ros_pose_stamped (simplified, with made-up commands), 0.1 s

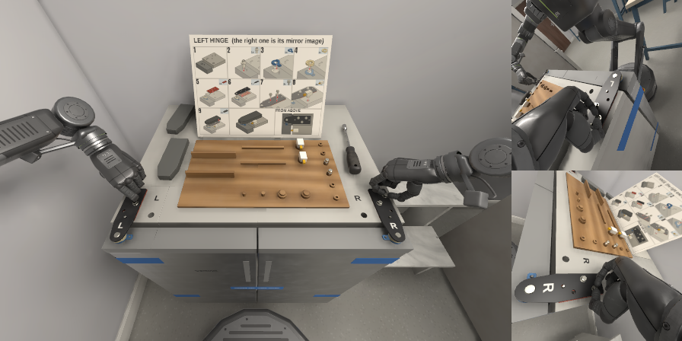R 438 -341 6, 1 3 -100, 57 82 3, 0, tips 17 35 106, 20 56 108, 7 45 62, -10 43 56, -22 41 51. L 436 328 5, -3 -4 -100, 61 79 -5, 0, tips 18 -36 105, 18 -57 108, 6 -45 63, -11 -43 56, -22 -42 51. Base. Head 0 43. Camera 130 -1 466, 65 0 -76, 0 -100 0
right_pose: {position: {x: 0.4382, y: -0.3408, z: 0.0059}, orientation: {x: 0.298, y: 0.955, z: 0.015, w: 0.002}}
right_gripper: {position: 0.0004}
right_thumb: {thumb_x: 0.0174, thumb_y: 0.0352, thumb_z: 0.1057}
right_index: {index_x: 0.0202, index_y: 0.0559, index_z: 0.1078}
right_middle: {middle_x: 0.0067, middle_y: 0.0452, middle_z: 0.0624}
right_ring: {ring_x: -0.0105, ring_y: 0.0426, ring_z: 0.0559}
right_little: {little_x: -0.0218, little_y: 0.0414, little_z: 0.0507}
left_pose: {position: {x: 0.4359, y: 0.3284, z: 0.0049}, orientation: {x: -0.325, y: -0.946, z: 0.022, w: 0.006}}
left_gripper: {position: 0.0000}
left_thumb: {thumb_x: 0.0176, thumb_y: -0.0362, thumb_z: 0.1055}
left_index: {index_x: 0.0183, index_y: -0.0575, index_z: 0.1085}
left_middle: {middle_x: 0.0064, middle_y: -0.0449, middle_z: 0.0630}
left_ring: {ring_x: -0.0105, ring_y: -0.0426, ring_z: 0.0562}
left_little: {little_x: -0.0220, little_y: -0.0421, little_z: 0.0510}
base: {forward: 0.0000, left: 0.0000, turn_left: 0.000}
head: {pan: 0.001, tilt: 0.751}

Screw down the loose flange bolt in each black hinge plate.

right_pose: {position: {x: 0.4363, y: -0.3418, z: 0.0038}, orientation: {x: 0.453, y: 0.891, z: 0.017, w: 0.006}}
right_gripper: {position: 0.0000}
right_thumb: {thumb_x: 0.0186, thumb_y: 0.0433, thumb_z: 0.1023}
right_index: {index_x: 0.0207, index_y: 0.0468, index_z: 0.1025}
right_middle: {middle_x: 0.0067, middle_y: 0.0446, middle_z: 0.0631}
right_ring: {ring_x: -0.0107, ring_y: 0.0428, ring_z: 0.0557}
right_little: {little_x: -0.0212, little_y: 0.0412, little_z: 0.0509}
left_pose: {position: {x: 0.4332, y: 0.3298, z: 0.0047}, orientation: {x: -0.474, y: -0.880, z: 0.018, w: 0.011}}
left_thumb: {thumb_x: 0.0186, thumb_y: -0.0431, thumb_z: 0.1024}
left_index: {index_x: 0.0205, index_y: -0.0477, index_z: 0.1027}
left_middle: {middle_x: 0.0064, middle_y: -0.0444, middle_z: 0.0633}
left_ring: {ring_x: -0.0108, ring_y: -0.0429, ring_z: 0.0560}
left_little: {little_x: -0.0213, little_y: -0.0414, little_z: 0.0516}
base: {forward: -0.0001, left: 0.0001, turn_left: 0.000}
